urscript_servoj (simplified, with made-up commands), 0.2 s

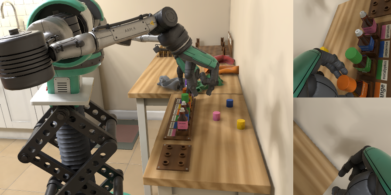R joints 104 100 -93 136 70 -65 40, 404 -329 253, 0 1 -100, 100 0 0, 11, tips 15 29 124, 15 65 126, 6 44 74, -10 40 66, -21 39 60. L joints 59 51 -65 110 78 -57 -18, 451 83 115, -1 1 -100, -37 93 1, 35, tips 15 -22 125, 24 -72 125, 6 -72 126, -10 -40 66, -21 -39 60. Torso joints 264. Camera 199 -1050 524, 7 93 -35, 99 -10 -7
right: servoj([1.8238, 1.7487, -1.6221, 2.3746, 1.2247, -1.1386, 0.7058])
right: rq_move(226)
right: set_thumb([0.015, 0.029, 0.124])
right: set_index([0.015, 0.065, 0.126])
right: set_middle([0.006, 0.044, 0.074])
right: set_ring([-0.010, 0.040, 0.066])
right: set_little([-0.021, 0.039, 0.060])
left: servoj([1.0248, 0.8892, -1.1385, 1.9142, 1.3608, -1.0027, -0.3100])
left: rq_move(162)
left: set_thumb([0.015, -0.022, 0.125])
left: set_index([0.024, -0.072, 0.125])
left: set_middle([0.006, -0.072, 0.126])
left: set_ring([-0.010, -0.040, 0.066])
left: set_little([-0.021, -0.039, 0.060])
set_torso([0.264])

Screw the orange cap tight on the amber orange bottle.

right: rq_move(228)
right: set_index([0.015, 0.065, 0.125])
left: servoj([0.9241, 0.8927, -1.0879, 2.0724, 0.9100, -1.0593, 0.3652])
left: rq_move(163)
left: set_middle([0.006, -0.072, 0.125])
